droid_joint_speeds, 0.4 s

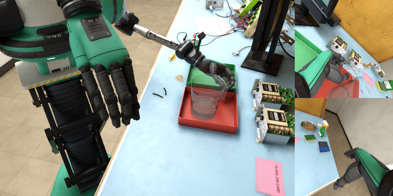R joints 111 17 -83 78 -107 88 -120, 553 9 1297, 0 0 -100, 100 0 0, 96, tips 15 -12 123, 21 106 124, 4 106 125, -13 107 122, -28 104 102. L joints -45 27 39 119 25 -21 110, 365 530 1007, 92 -26 -30, -20 -96 21, 30, tips 15 -25 124, 21 -69 125, 4 -70 125, -12 -70 121, -28 -72 109. Torso joints 372. Camera 866 -110 1557, -67 39 -63, 51 86 -1

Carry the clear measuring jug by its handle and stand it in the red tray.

[0.00, 0.00, 0.00, 0.00, 0.00, 0.00, 0.00, 0.00, 0.000, 0.000, 0.000, 0.000, 0.000, 0.000, 0.000, 0.000, 0.000, 0.000, 0.000, 0.000, 0.000, 0.000, 0.000, -0.43, 0.00, 0.20, 0.05, 0.25, 0.27, -0.03, 0.68, 0.000, 0.000, 0.000, 0.000, 0.000, 0.000, 0.000, 0.000, 0.000, 0.000, 0.000, 0.000, 0.000, 0.000, 0.000, 0.000]
